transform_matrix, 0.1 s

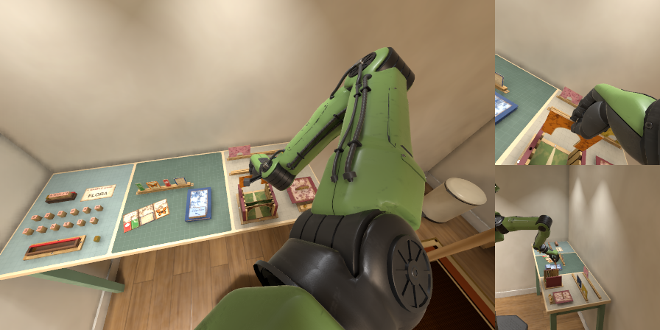R 397 -360 208, 22 -2 -98, 81 -55 19, 0, tips 14 40 124, 23 52 125, 6 52 125, -10 43 55. Base. Head -43 49. Camera 106 -54 749, 48 -45 -76, -68 -73 0
matrix: 0.538 0.815 0.216 0.397 0.837 -0.547 -0.018 -0.360 0.104 0.190 -0.976 0.208; gripper: 0.000; thumb: 0.014 0.040 0.124; index: 0.023 0.052 0.125; middle: 0.006 0.052 0.125; ring: -0.010 0.043 0.055
base: 0.000 0.000 0.000
head: -0.754 0.856

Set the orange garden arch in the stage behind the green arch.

matrix: 0.535 0.828 0.168 0.370 0.843 -0.538 -0.030 -0.348 0.066 0.158 -0.985 0.201; thumb: 0.016 0.056 0.118; index: 0.021 0.043 0.121; middle: 0.005 0.045 0.121
base: 0.000 0.000 0.001
